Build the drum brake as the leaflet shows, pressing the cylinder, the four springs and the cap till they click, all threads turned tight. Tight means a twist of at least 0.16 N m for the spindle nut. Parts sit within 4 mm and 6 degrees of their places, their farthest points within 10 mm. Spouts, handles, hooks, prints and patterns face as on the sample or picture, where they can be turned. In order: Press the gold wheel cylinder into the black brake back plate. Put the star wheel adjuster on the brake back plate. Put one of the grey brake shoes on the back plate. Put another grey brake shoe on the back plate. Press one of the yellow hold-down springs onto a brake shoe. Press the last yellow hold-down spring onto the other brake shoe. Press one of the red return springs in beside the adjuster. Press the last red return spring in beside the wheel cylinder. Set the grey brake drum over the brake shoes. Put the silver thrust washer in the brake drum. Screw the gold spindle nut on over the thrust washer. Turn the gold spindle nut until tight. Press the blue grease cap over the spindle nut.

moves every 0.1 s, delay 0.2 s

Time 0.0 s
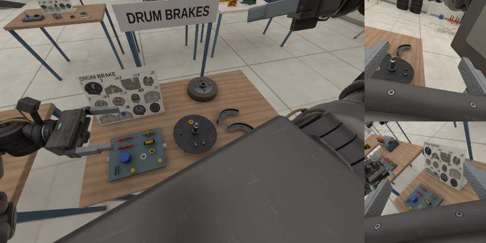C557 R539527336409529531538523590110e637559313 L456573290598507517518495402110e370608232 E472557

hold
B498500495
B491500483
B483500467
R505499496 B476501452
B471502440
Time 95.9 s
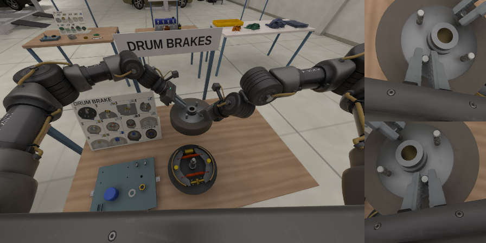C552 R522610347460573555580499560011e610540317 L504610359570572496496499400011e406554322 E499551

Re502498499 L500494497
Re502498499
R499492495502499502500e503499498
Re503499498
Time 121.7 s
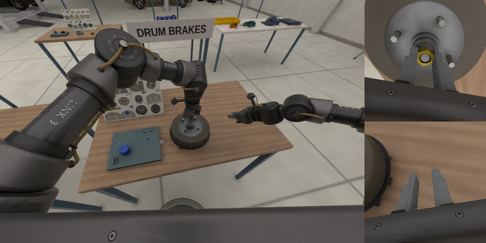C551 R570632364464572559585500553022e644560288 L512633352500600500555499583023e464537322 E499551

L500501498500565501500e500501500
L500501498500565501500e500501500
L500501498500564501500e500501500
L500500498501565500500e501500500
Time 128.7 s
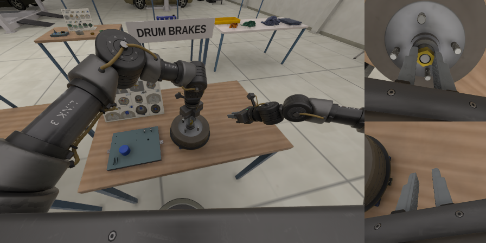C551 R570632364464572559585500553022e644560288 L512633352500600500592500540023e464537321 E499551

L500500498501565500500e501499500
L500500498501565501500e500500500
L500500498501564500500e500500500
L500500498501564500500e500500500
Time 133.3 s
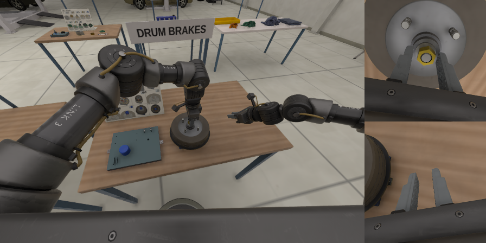C551 R569632364464572559585500553022e644560288 L513634352500600500473500596036e462545324 E499551

L500500499500450500500
L500500500500473500500
hold
hold
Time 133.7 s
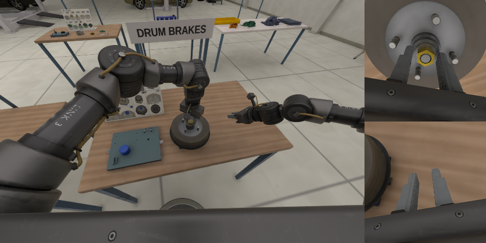C551 R569632364464572559585500553022e644560288 L513634352500600501409500542036e462546324 E499551

hold
L500499499500500500464
hold
hold
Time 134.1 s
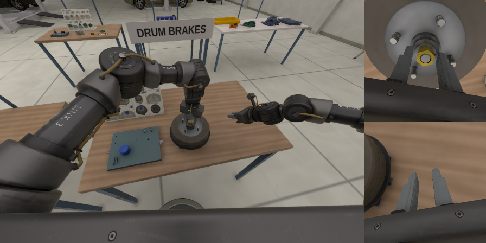C551 R569632364464572559585500553022e644560288 L512634352500600500408500540036e462546324 E499551

hold
L501500500500514499500
L501500500500538499500
L501500500500556500500e504484497
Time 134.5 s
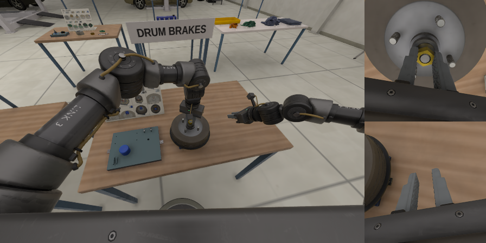C551 R569632364464572559585500553022e644560288 L512634352500600500411499545023e462546324 E499551

L501500500500563500500
L501500500500565500500
L501500499500564500500
L501500499500565500500
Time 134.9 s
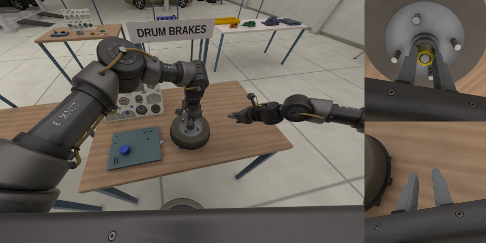C551 R570632364464572559585500553022e644560288 L512634352500600501471499596023e463540323 E499551

L501500499500565500500e504494498
L501500499500565501500e501502500
L501500498500565501500e500505501
L501500498500564500500e501501500
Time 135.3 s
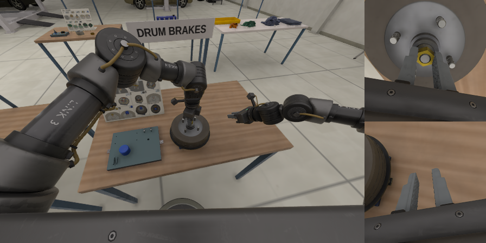C551 R569632364464572559585500553022e644560288 L512634352500600501557499582023e464537322 E499551

L501500498500564500500e502498499
L501500498500565501500e502499499
L500500498500565501500e501501500
L500500498500565501500e500501500
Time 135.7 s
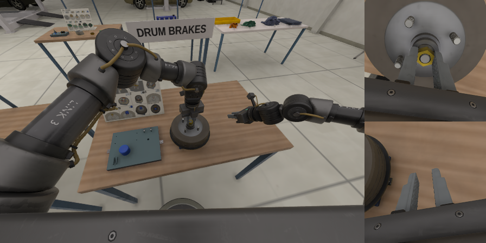C551 R569631364464572559585500553022e644560288 L512634352500600500600500507023e464537322 E499551

L500500498500565501500e500501500
L500500498500564501500e500501500
L500500498501564501500e502498499
L499500498501564501500e502498499
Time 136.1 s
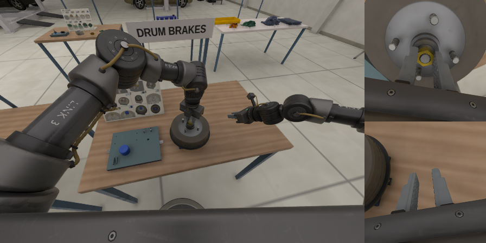C551 R569632364464572559585500553022e644560288 L513634352500600500568500427023e464537322 E499551

L499500498501564501500e500500500
L499500498501564500500e498501501
L499500499501564500500e501500500
L499500499501565500500e502497499
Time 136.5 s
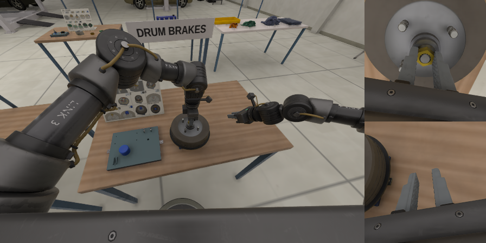C551 R569632364463572559585500553022e644560288 L512634352500600500486500401023e464537321 E499551

L499500499501564500500
L499500499501551500500
L499500500501527500500
hold
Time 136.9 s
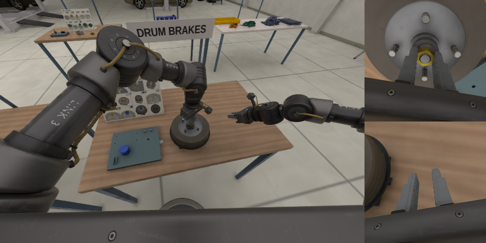C551 R569632364464572559585500553022e644560288 L513634352500600500421500439023e465535321 E499551

hold
hold
L500500500501500500513
hold
hold
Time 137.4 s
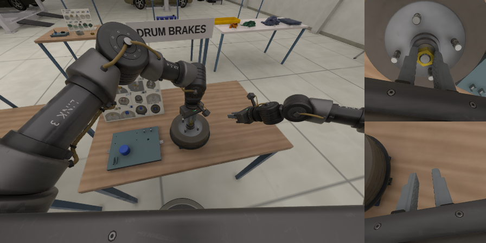C551 R569632364464572559585500553022e644560288 L512634352500600500413500451023e466534320 E499551

hold
L500499500500487500500
L500500500500463500500
L499500500500445500500
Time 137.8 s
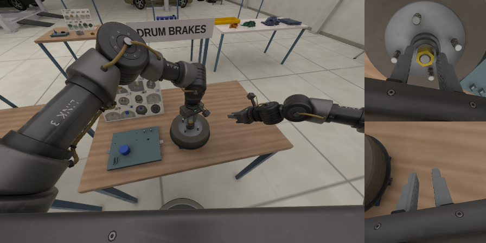C551 R569632364464572559585500553022e644560288 L513634352500600500414500450036e466534320 E499551

L499500500500439500500
L499500500500438500500
L500500499500437500500
L500500499500437500500
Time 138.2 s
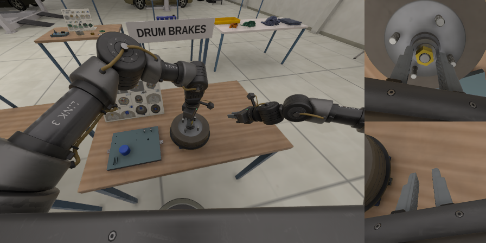C551 R569632364464572559585500553022e644560288 L512634352500600500470500405036e464538322 E499551

L500500500501437500500e497510502
L499500500501438500500
L500500500500437500500e498503501
L500500500500437499500e500499500
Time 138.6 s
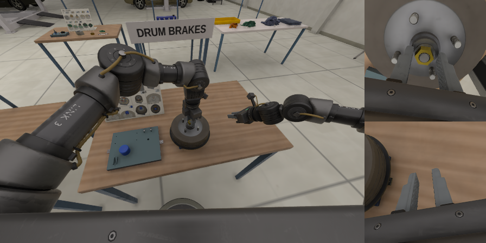C551 R569631364464572559585500553022e644560288 L512634352500600501553501415036e462544323 E499551

L500500500500437500500e500499500
L500500500500437500500e500500500
L500500500500437500500e500500500
L500499500500437500500e502497499
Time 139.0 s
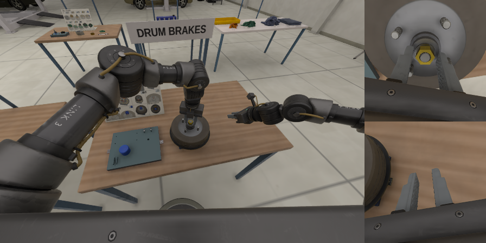C551 R569632364464572559585500553022e644560288 L512634352500600500600500498036e462545324 E499551

L500500499500437500500e500499500
L500500499500437500500e500500500
L500500500500437500500e500500500
L500500500500437500500e500500500
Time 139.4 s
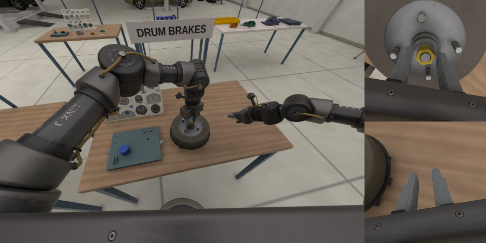C551 R569632364464572560585500553022e644560288 L513634352500600500566500575036e462545324 E499551

L500500500500437500500e500499500
L499500500500437499500e500500500
L499500500500437500500e500500500
L499499500500437500500e500501500
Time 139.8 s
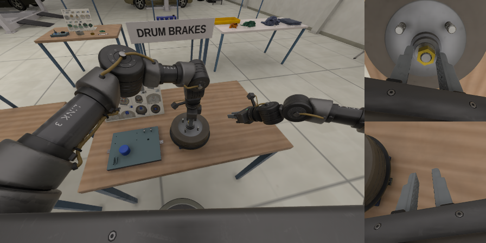C551 R569632364464572559585500553022e644560288 L513634352500600500485500599036e462545323 E499551

L500500499500438500500e500501500
L500500499500450499500
L500500500500473499500
L500500500500492500500
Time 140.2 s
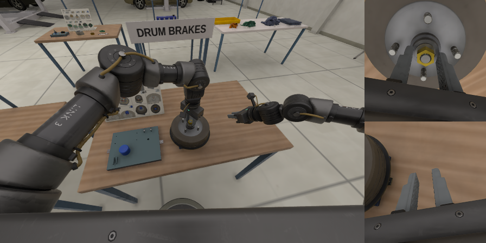C551 R569631364464572559585500553022e644560288 L512634352500600500422500562036e462545324 E499551

hold
hold
L500499500500500500464
hold
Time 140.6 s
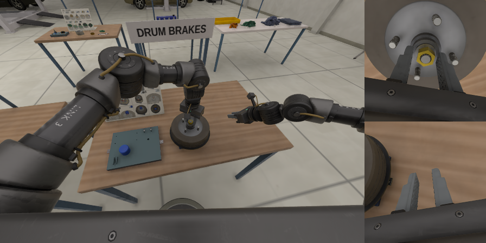C551 R569631364464572559585500553022e644560288 L513634352500600500414500551036e462546324 E499551

hold
hold
hold
hold
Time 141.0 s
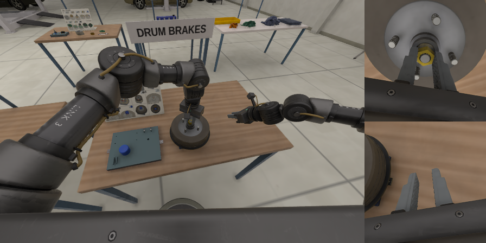C551 R570631364464572559585500553022e644560288 L512634352500600500414500550023e462546324 E499551

L500500499500504500500
L500500499500525500500
L500500499500547500500
L501500499500559500500
L501500499500563500500e506482496
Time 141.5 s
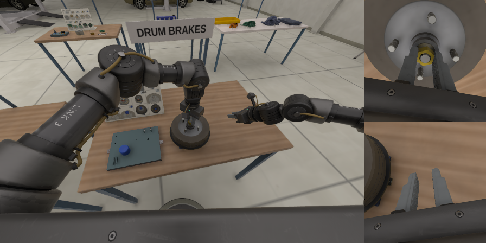C551 R569631364464572559585500553022e644560288 L512634352500600500434500575023e462544323 E499551

L501500499500564500500
L501500499500564500500
L501500499500564500500e503494498
L501500499500563501500e500501500
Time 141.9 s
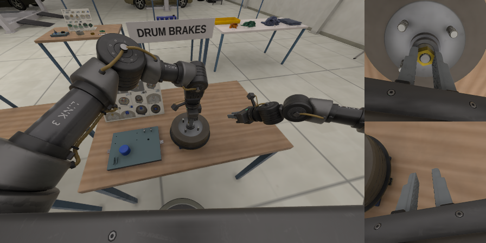C551 R570632364464572559585500553022e644560288 L512634352500600500504500600023e464539322 E499551

L501500499500563501500
L501500498500563501500e501498499
L500500498500563501500e500502500
L500500498500564501500e498504501
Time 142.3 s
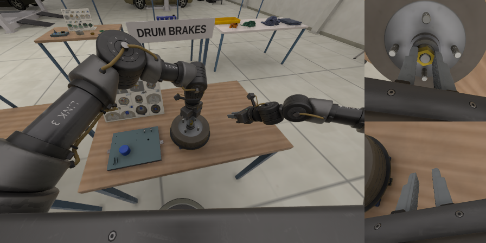C551 R570632364464572559585500553022e644560288 L513634352500600500585500552023e465537322 E499551

L500500498500563500500
L500500498500563500500e503498499
L500500498500564500500e501500500
L500500498500563500500e499503501
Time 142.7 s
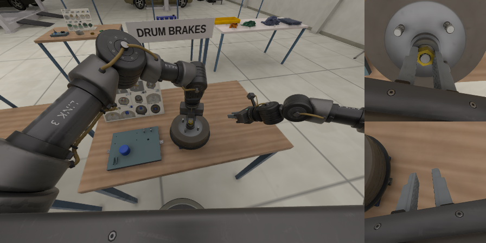C551 R569632364464572559585500553022e644560288 L512634352500600500595500467023e464537321 E499551

L500500498501564500500e499502501
L500500498501563500500e500500500
L500500498501563500500e501500500
L500500499501563500500e500500500
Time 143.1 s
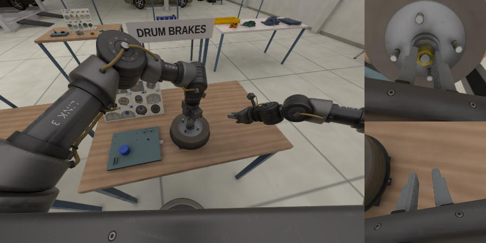C551 R569632364464572559585500553022e644560288 L513634352500600500535500407023e464537321 E499551

L500500499501563500500e501500500
L500500499501564500500e501501500
L500500499501564500500
L500500499501559500500
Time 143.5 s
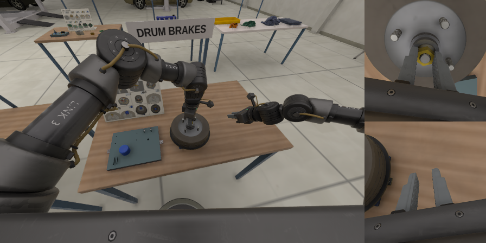C551 R569632364464572559585500553022e644560288 L513634352500600500451500413023e464537322 E499551

L500500499501539500500
L500500499501516500500
Le499502501
hold
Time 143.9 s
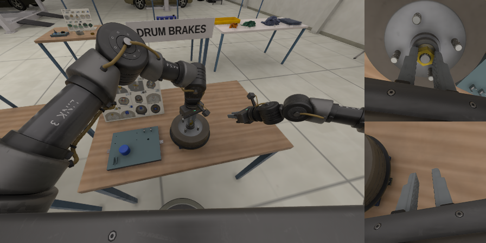C551 R569631364464572559585500553022e644560288 L512634352500600500412500453023e466534320 E499551

hold
hold
L500500499501500500513
hold
hold
